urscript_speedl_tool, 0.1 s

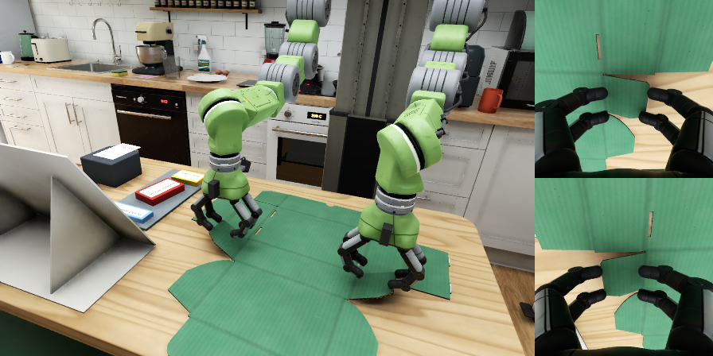R -74 414 592, 1 100 -2, 91 -1 -42, 44, tips 18 -34 132, 18 26 130, -18 26 130, -18 -33 131. L 208 416 460, -2 100 1, 90 2 -43, 49, tips 18 37 133, 18 -28 130, -18 -28 130, -18 29 130. Base. Camera 1309, 1 44 90, 100 -3 0

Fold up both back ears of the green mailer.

speedl(in_tool([0.001, 0.038, -0.044, 0.38, -0.03, 0.00]), a=5) # right
rq_move(183) # right
set_thumb([0.000, -0.009, -0.008]) # right
set_index([0.000, 0.019, 0.002]) # right
set_middle([0.000, 0.019, 0.002]) # right
set_ring([0.000, -0.017, 0.001]) # right
speedl(in_tool([0.001, -0.043, -0.044, -0.41, 0.02, -0.02]), a=5) # left
rq_move(166) # left
set_thumb([0.000, 0.016, 0.001]) # left
set_index([0.000, -0.048, 0.014]) # left
set_middle([0.000, -0.048, 0.014]) # left
set_ring([0.000, 0.043, 0.014]) # left
set_base([0.000, 0.000, 0.00])
